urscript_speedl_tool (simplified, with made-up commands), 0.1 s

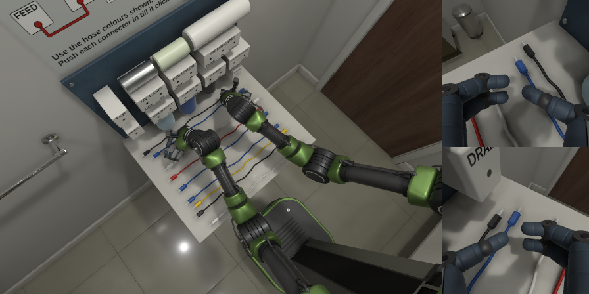R 97 927 525, 32 69 64, 94 -16 -30, 15, tips 0 -17 129, 12 15 130, -12 15 130. L -198 927 261, -69 69 -22, -14 16 98, 15, tips 0 17 129, 12 -15 131, -12 -15 131. Base. Camera 991, 2 96 29, 100 -2 0

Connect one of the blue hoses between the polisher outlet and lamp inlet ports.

right: speedl(in_tool([-0.026, -0.041, 0.039, -0.30, -0.06, 0.09]), a=5)
right: rq_move(224)
right: set_thumb([0.000, 0.000, 0.000])
right: set_index([0.000, 0.000, 0.000])
right: set_middle([0.000, 0.000, 0.000])
left: speedl(in_tool([-0.022, 0.039, 0.046, 0.30, -0.08, -0.09]), a=5)
left: rq_move(226)
left: set_thumb([0.000, 0.000, 0.000])
left: set_index([0.000, 0.000, 0.000])
left: set_middle([0.000, 0.000, 0.000])
set_base([0.000, 0.000, 0.00])
